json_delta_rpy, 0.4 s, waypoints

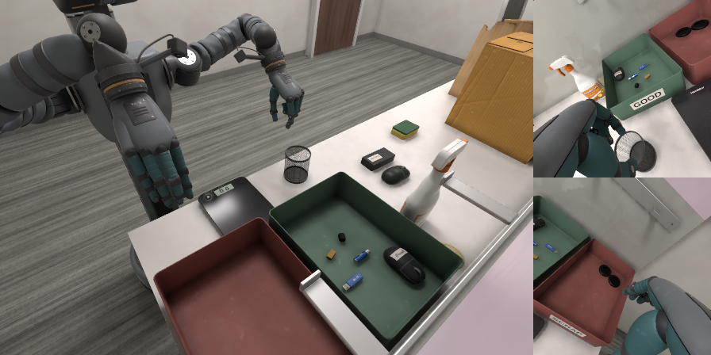R 504 -34 310, 0 0 -100, 100 0 0, 96, tips 15 -12 123, 21 106 124, 4 106 125, -13 107 122, -28 104 102. L 353 335 208, 3 -9 -100, -99 -13 -2, 22, tips 15 -21 124, 16 -72 125, 6 -44 74, -10 -40 66, -21 -39 59. Camera 884 -110 634, -59 43 -68, 59 81 1

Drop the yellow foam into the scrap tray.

{"right": {"position": {"x": 0.7, "y": -18.7, "z": -0.9}, "rotation": {"roll": 0.0, "pitch": -0.1, "yaw": 0.0}}, "left": {"position": {"x": 82.0, "y": -13.3, "z": -41.9}, "rotation": {"roll": -4.7, "pitch": -1.2, "yaw": 7.2}, "grip": 0.14, "thumb": {"thumb_x": 0.1, "thumb_y": -1.1, "thumb_z": -0.8}, "index": {"index_x": -0.4, "index_y": -0.6, "index_z": 0.0}, "middle": {"middle_x": 0.0, "middle_y": 0.0, "middle_z": 0.4}, "ring": {"ring_x": -0.1, "ring_y": -0.3, "ring_z": -0.2}, "little": {"little_x": 0.0, "little_y": -1.0, "little_z": 0.0}}}
